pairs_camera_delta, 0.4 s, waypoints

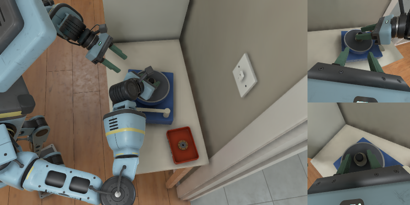R -10 -88 1001, 42 -27 87, 80 57 -21, 49. L -128 -151 977, 74 52 43, -33 83 -45, 56. Base. Camera 984, 9 -44 -89

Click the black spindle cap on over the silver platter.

R: position x=-3 y=+0 z=-11 rotation rx=-0.1 ry=+0.0 rz=+0.0 grip=+12 | L: position x=+0 y=+0 z=+0
